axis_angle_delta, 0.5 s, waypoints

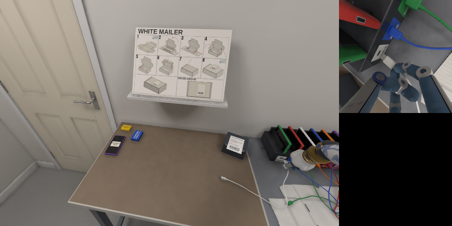R 580 -348 57, 41 -2 -91, -91 -1 -41, 12, tips 0 28 101, 4 4 143, -8 3 144. Base. Camera 26 165 720, 79 13 -60, 17 -99 0

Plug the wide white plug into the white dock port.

position: 0.6 -0.1 -0.1; rotation: -0.08 0.51 0.86 2.9; gripper: 1.2; thumb: 0.0 0.0 0.0; index: -1.4 -0.2 -0.9; middle: 1.0 -0.1 -0.5
base: 0.0 0.0 0.0
